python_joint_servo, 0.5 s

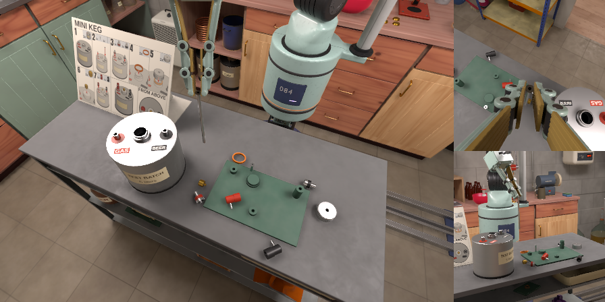R joints 29 11 132 63 30 74, 626 -158 360, 51 22 -83, 39 -92 -1, 13. Torso joints 153. Camera 960 50 671, -53 -22 -82, -40 92 1
arm.servo_j([0.503, 0.189, 2.312, 1.098, 0.518, 1.298])
arm.gripper.move(0.013)
torso.move(0.153)

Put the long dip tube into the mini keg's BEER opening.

arm.servo_j([0.591, 0.190, 2.216, 0.968, 0.489, 1.538])
arm.gripper.move(0.008)
